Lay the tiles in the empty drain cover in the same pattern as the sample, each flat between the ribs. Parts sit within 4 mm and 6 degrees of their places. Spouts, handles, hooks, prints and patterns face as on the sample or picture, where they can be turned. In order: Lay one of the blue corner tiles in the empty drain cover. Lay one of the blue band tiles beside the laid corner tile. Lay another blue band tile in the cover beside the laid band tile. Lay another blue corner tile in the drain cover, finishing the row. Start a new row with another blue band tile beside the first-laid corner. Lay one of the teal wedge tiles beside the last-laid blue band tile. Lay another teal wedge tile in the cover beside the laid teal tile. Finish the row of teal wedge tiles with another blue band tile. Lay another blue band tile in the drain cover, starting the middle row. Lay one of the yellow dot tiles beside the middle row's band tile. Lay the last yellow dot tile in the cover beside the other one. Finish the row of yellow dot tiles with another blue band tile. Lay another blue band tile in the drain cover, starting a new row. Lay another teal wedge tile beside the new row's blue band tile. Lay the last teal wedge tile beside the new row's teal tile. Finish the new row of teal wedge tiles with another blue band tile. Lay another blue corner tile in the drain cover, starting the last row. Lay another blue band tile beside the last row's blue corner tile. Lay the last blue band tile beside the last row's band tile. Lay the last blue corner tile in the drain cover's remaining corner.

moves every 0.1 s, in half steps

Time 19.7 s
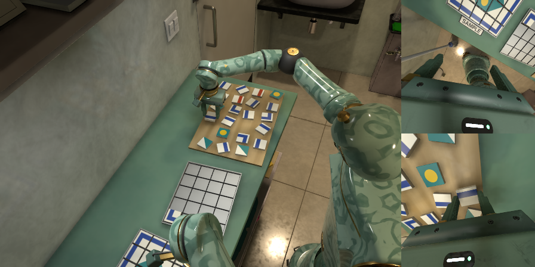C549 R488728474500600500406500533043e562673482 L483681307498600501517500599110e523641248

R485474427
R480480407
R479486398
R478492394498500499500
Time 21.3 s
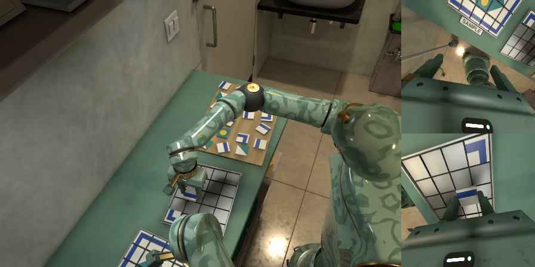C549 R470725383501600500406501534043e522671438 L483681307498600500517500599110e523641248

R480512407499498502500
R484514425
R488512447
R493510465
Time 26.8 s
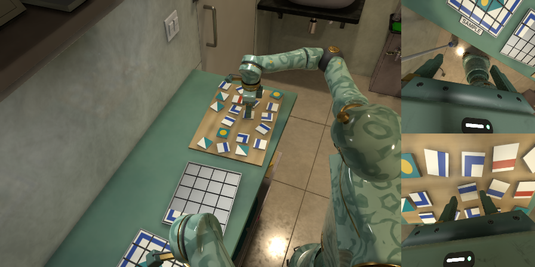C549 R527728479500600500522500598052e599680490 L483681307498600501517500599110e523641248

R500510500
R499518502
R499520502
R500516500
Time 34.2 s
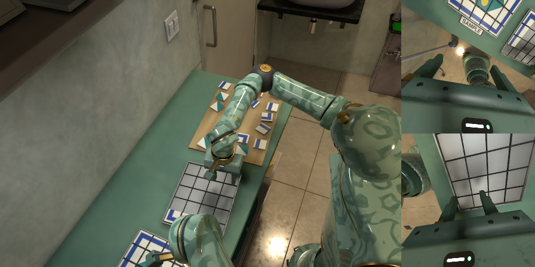C549 R499724399500600500404500530052e536671462 L483681307499600501517500599110e523641248

R560498596501496498500
R560498596
R560498596501498498500
R560498596501496498500
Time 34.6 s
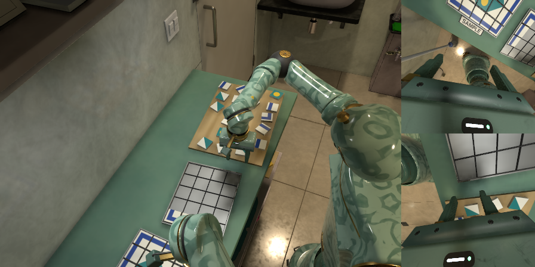C549 R512723419500600500404500528052e555671478 L483681307499600501517500599110e523641248

R560498596
R560498596502498499500
R562498596502498499500
R560500596501496498500
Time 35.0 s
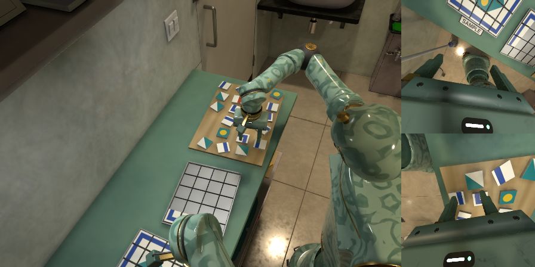C549 R524723441500600500403500526052e580674488 L483681307499600501517500599110e523641248

R558504595
R560508596502498501500
R561512594502498501500
R553514585502498499500
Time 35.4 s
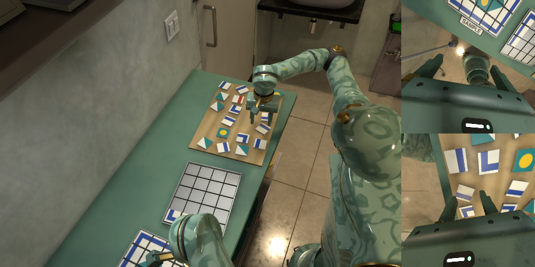C549 R537725461499600500403499524052e604680490 L483681307499600501517500599110e523641248

R543514570501498498500
R532512550501498498500
R521512535
R512506518
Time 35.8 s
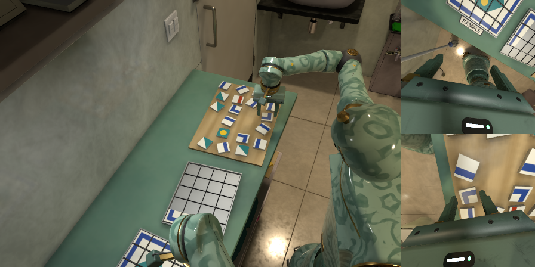C549 R543727472500600499403500522052e614683488 L483681307498600501517500599110e523641248

R506502508
hold
hold
hold
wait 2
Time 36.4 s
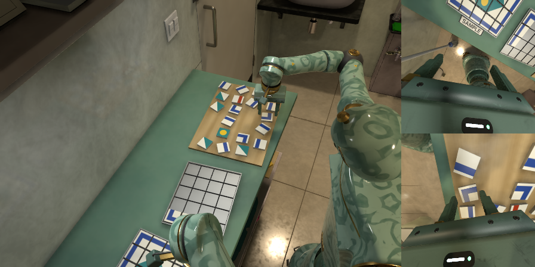C549 R544728474500600500403500522052e615683488 L483681307498600501517500599110e523641248

R500510500
R499520502
R501520502
R501516502
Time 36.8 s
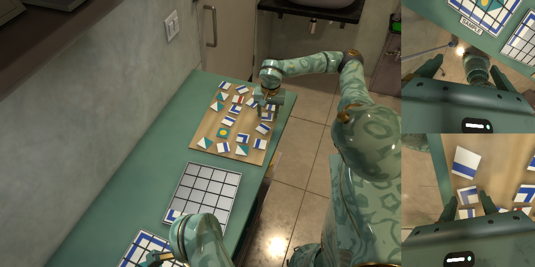C549 R544732474500600500403500522052e615683488 L483681307498600501517500599110e523641248

R500512500
R500506500
R500502500502500501500
hold
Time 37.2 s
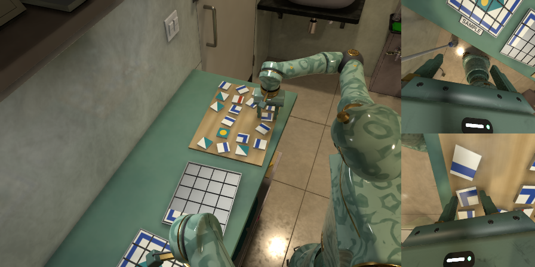C549 R544733475500600500403500522052e615683488 L483681307498600501517500599110e523641248

R502498501500500500487
hold
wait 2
R501500498500500500496
hold
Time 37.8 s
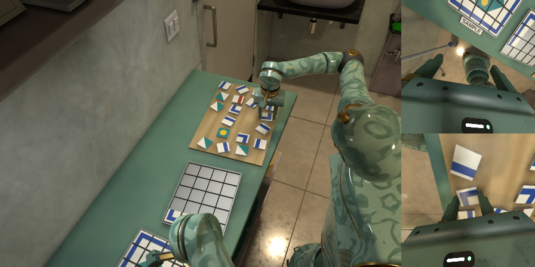C549 R544733475500600500403500522043e616683488 L483681307498600501517500599110e523641248

hold
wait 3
R500486500
R499474498
R489468478
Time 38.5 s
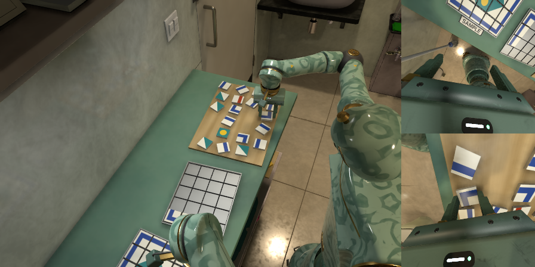C549 R544730474500600500403500522043e615683488 L483681307498600501517500599110e523641248

R479470457
R468474431500502500500
R460480414
R454488404500504500500
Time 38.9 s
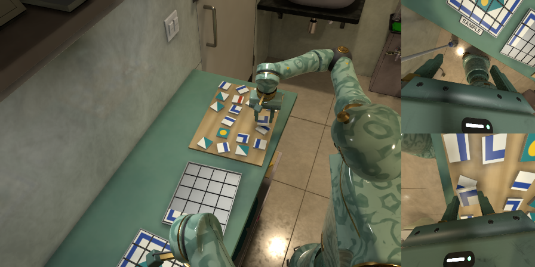C549 R537725461500600501403500523043e603680490 L483681307498600501517500599110e523641248

R451492399e399470503
R450496397498502501500e392464493
R451498399498502501500e392470484
R451498399498504501500
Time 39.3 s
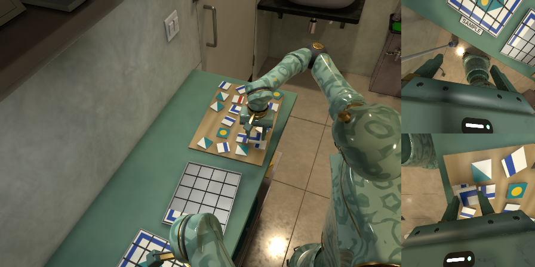C549 R527724439501600501403500525043e580673488 L483681307498600500517500599110e523641248

R449498399
R449498399498502501500
R451500399498504499500
R451500399
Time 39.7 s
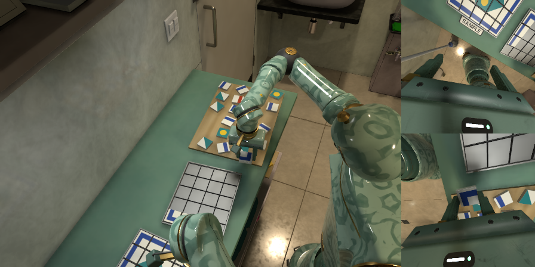C549 R517724416501600501404501528043e555671478 L483681307498600500517500599110e523641248

R449500399499502502500
R448498396499504502500
R449498399
R449502399499502502500
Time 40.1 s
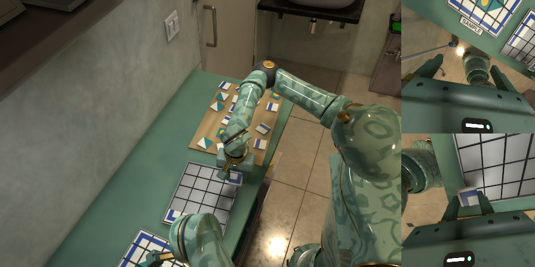C549 R506724394502600501405501530043e535670461 L483681307498600500517500599110e523641248

R449506399499504504500
R448508398
R449512401498502501500
R456514413498502501500
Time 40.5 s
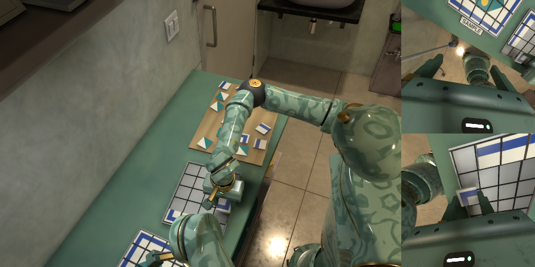C549 R496726372501600501405501532043e523671439 L483681307498600501517500599110e523641248

R464514430499502502500
R473514449499502502500
R483512466
R490508483
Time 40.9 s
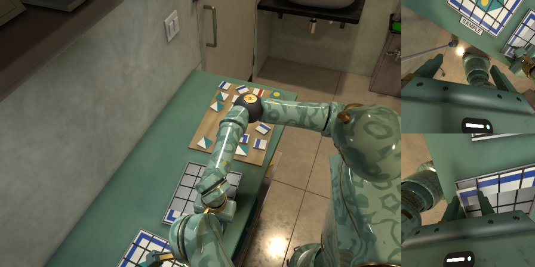C549 R490729360501600501406501533043e519673427 L483681307498600501517500599110e523641248

R496502493
hold
hold
hold
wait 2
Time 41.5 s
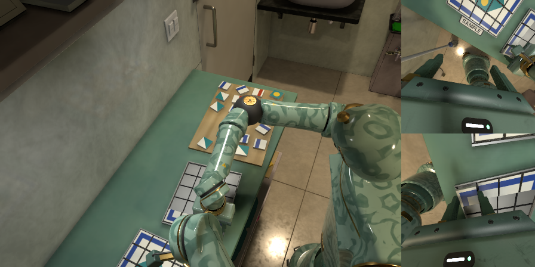C549 R490729359501600500406501533043e519673426 L483681307498600501517500599110e523641248

R499504502
R499510502
R500512500
R500510500
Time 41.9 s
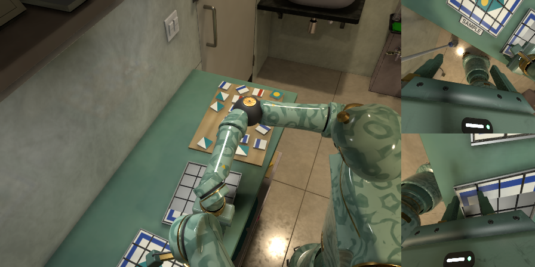C549 R489731359501600500406501533043e519674426 L483681307498600501517500599110e523641248

R502508501
R502506501500500500510
R502502501500500500509
hold
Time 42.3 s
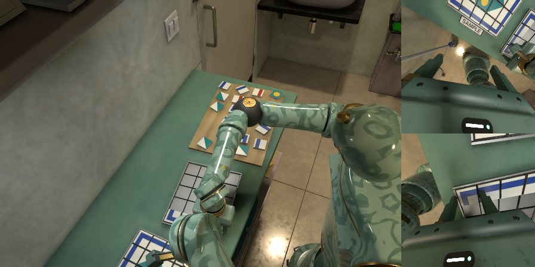C549 R490733359501600500406501533052e519675426 L483681307498600501517500599110e523641248

hold
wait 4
R502490501
R503480505500502500500
R512474522500510500500
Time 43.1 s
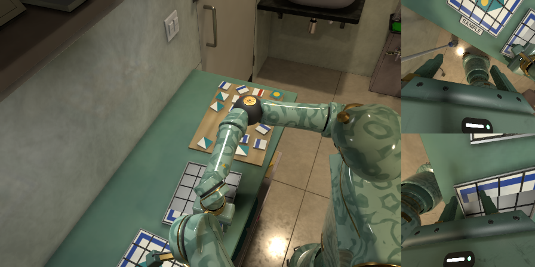C549 R490731360501600500406501533052e519674426 L483681307498600501517500599110e523641248

R525474544500516500500
R534474570500524500500
R543478585500530500500e531498588
R549482593500534500500e540504594
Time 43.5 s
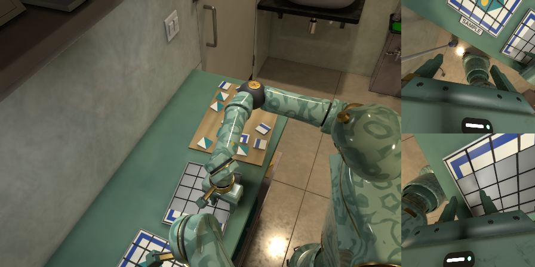C549 R497725376500600500414500552052e523672441 L483681307498600501517500599110e523641248

R550488595501534498500
R550494595501534498500
R549496593502534499500
R550498595502534499500
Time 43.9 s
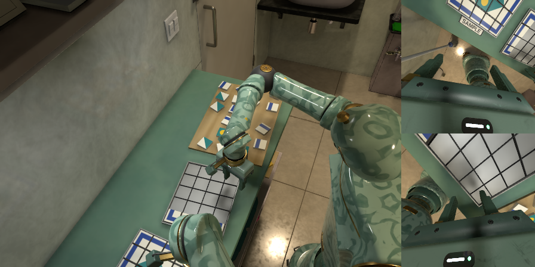C549 R507724396500600500430500572052e535673461 L483681307498600501517500599110e523641248

R549500593501534498500
R549500593501534498500
R548500595501534498500
R548498595501534498500
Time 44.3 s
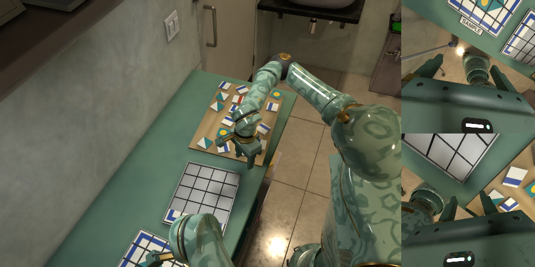C549 R516724414500600500448500585052e553675477 L483681307499600501517500599110e523641248

R548498595502534499500
R548498595502534499500
R549500593501534498500
R549500593500532500500
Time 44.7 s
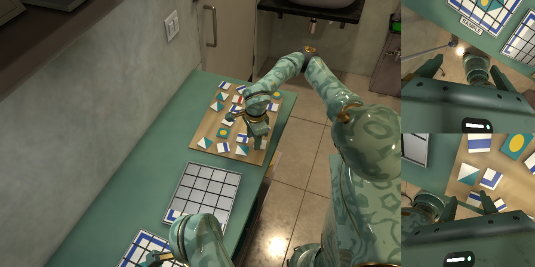C549 R527724437500600499475501597052e576676488 L483681307499600501517500599110e523641248

R548498595502532499500
R548498595502534499500
R546500594502534499500
R546502594501534498500
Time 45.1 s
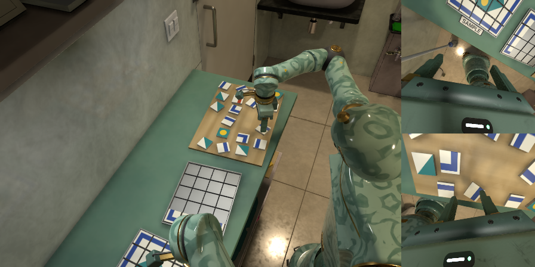C549 R537723458500600500499500600052e599679490 L483681307498600501517500599110e523641248

R548504595500534500500
R548508596502534501500
R546512594502532499500
R543514583502530499500e556510485
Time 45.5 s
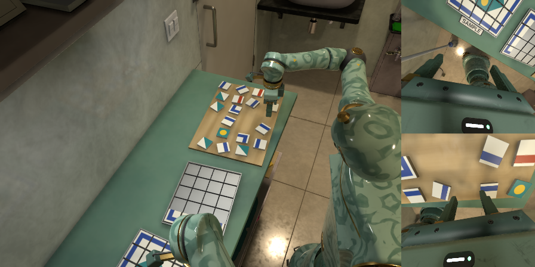C549 R547726478500600499524500597052e617681487 L483681307498600501517500599110e523641248

R535514568502524499500e539514488
R525514551502518501500e524506490
R517512534500512500500e514500494
R510506517501506498500
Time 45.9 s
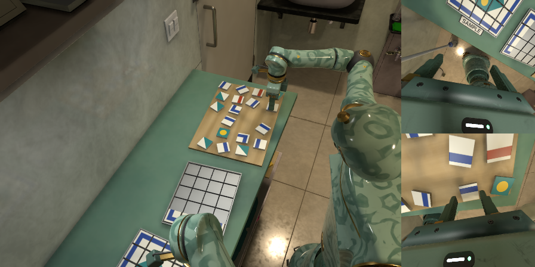C549 R551728488500600499536500593052e623683485 L483681307498600501517500599110e523641248

R504502507
hold
hold
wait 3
R500508500499500502500
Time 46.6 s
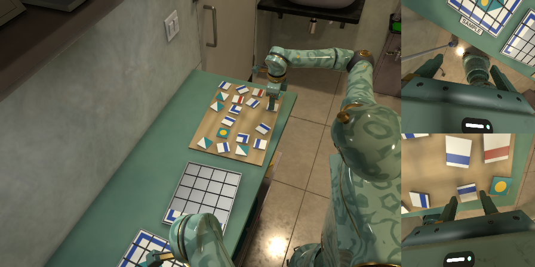C549 R551729488501600500536500593052e624683485 L483681307498600501517500599110e523641248

R501518498
R501518498
R500514500
R500510500
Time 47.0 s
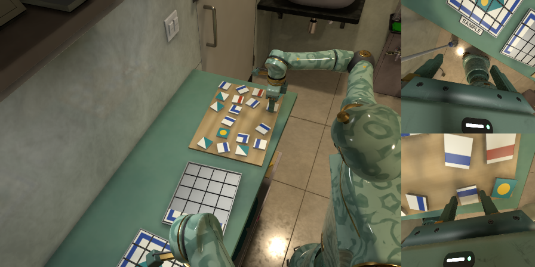C549 R551732488500600500536500593052e624683485 L483681307498600501517500599110e523641248

R500506500
hold
hold
R500498500499500502487
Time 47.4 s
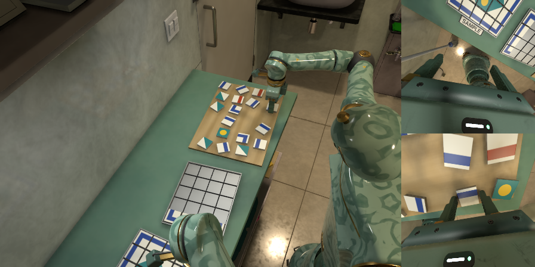C549 R551733488500600500536500593052e624683485 L483681307498600501517500599110e523641248

hold
hold
hold
R502500499500500500496
hold
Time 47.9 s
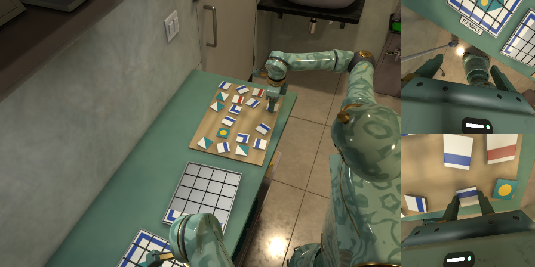C549 R551733488499600500536500593043e625683485 L483681307498600501517500599110e523641248

hold
R500500500
hold
R500498500
R500486500
R499474498
R485470481
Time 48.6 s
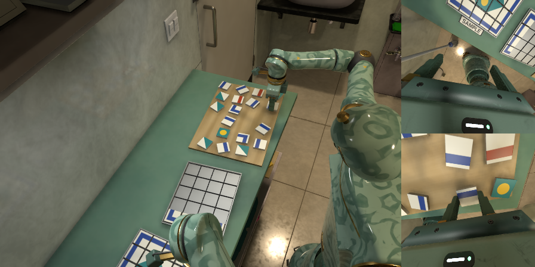C549 R551730488499600500536501593043e624683485 L483681307498600501517500599110e523641248

R469470464
R449474444
R437482428
R429488420
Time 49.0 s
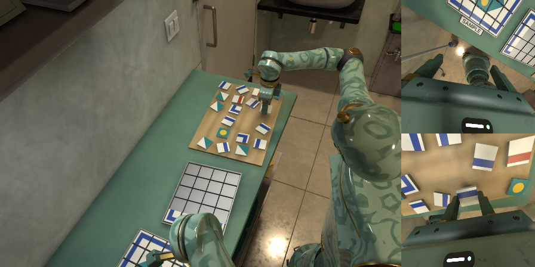C549 R541725476500600500536500593043e612681488 L483681307498600501517500599110e523641248

R428492417
R426496417500498500500
R424498414e390484500
R426500417e391480490
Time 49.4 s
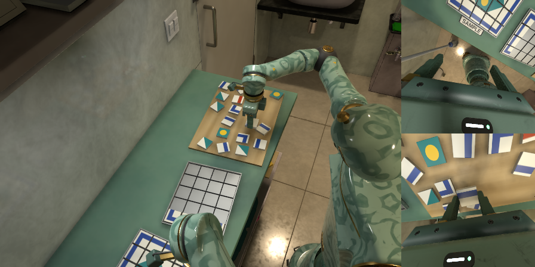C549 R525724458501600500535499594043e590678490 L483681307498600500517500599110e523641248

R426498417
R426498415
R426500417
R424500416
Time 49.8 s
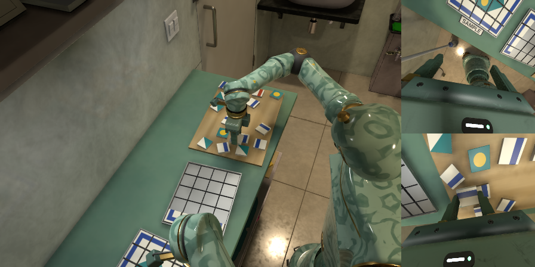C549 R509724439501600500535499594043e566676484 L483681307498600500517500599110e523641248

R425498419499498502500
R423498418
R424500416
R424500416
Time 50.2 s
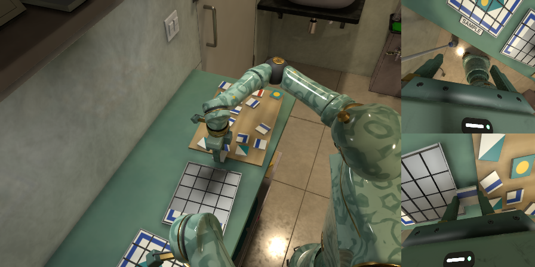C549 R493724421501600500535499594043e545675471 L483681307498600500517500599110e523641248

R424500416
R423502418499498502500
R425504421
R423508418
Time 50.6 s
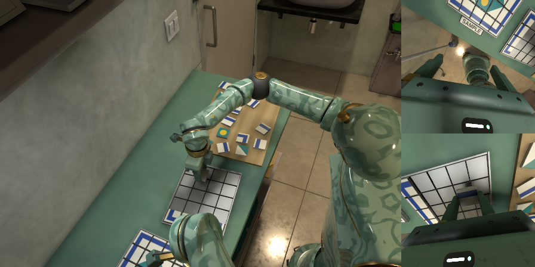C549 R479724404501600500534500594043e529675453 L483681307498600500517500599110e523641248

R425512419
R433514429
R443514443
R459512460
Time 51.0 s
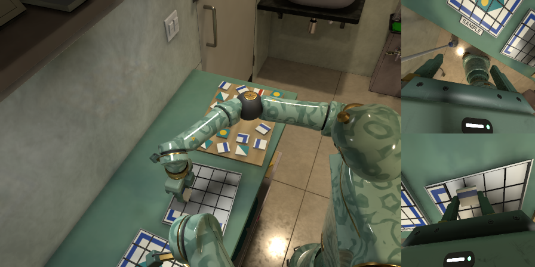C549 R464727387501600500534500594043e520676431 L483681307498600501517500599110e523641248

R472510475
R484506489
R495502496
hold
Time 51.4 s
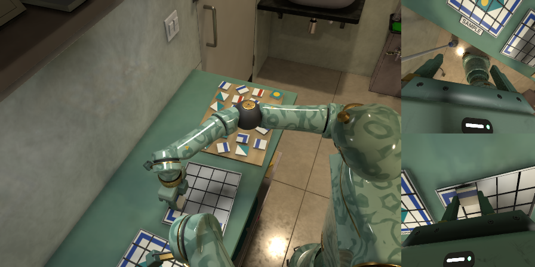C549 R459729382500600500534500594043e518677425 L483681307498600501517500599110e523641248

hold
R500500500
hold
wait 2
R500504500500498500500
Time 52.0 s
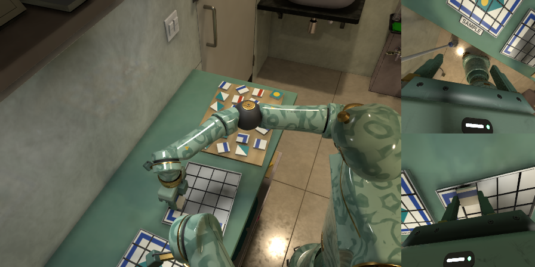C549 R459729382500600500534500594043e518677424 L483681307498600501517500599110e523641248

R500510500
R500510500
R502508501
R502506501
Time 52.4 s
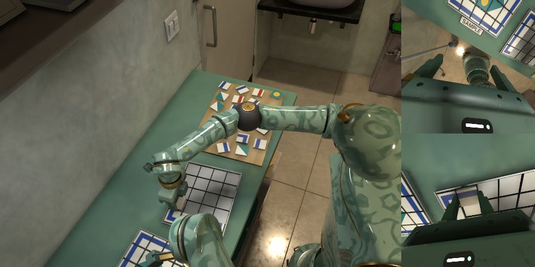C549 R459732382501600500533500594043e518678424 L483681307498600501517500599110e523641248

R500504500500500500510
R500502500500500500509
hold
hold
hold
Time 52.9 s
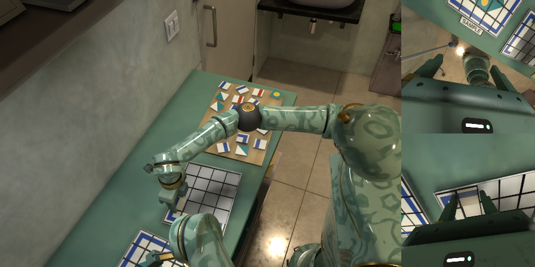C549 R459733382500600500533500594052e518679424 L483681307498600501517500599110e523641248

hold
R502490501
R505480505
R511474526500504500500
R519472549500508500500
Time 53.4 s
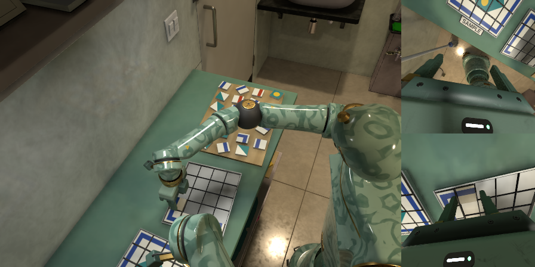C549 R460729384500600500534500594052e519677427 L483681307498600501517500599110e523641248

R531472575500512500500
R538476594500514500500
R540480603500516500500
R542486603501516498500
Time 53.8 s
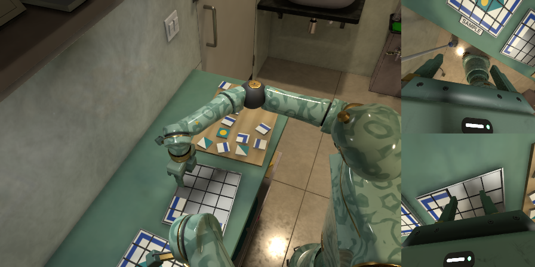C549 R466725400500600500542500591052e526674447 L483681307498600501517500599110e523641248

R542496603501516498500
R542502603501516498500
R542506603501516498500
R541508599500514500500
